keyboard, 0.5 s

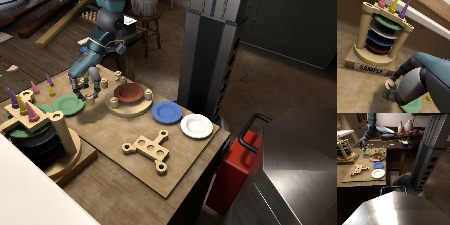R -225 462 537, 10 97 -20, -88 -1 -48, 11, tips 15 28 124, 15 66 125, 7 43 70. Camera 1294, 4 70 72, 100 -5 0

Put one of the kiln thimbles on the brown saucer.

> d55 r3 w33 q2 x11
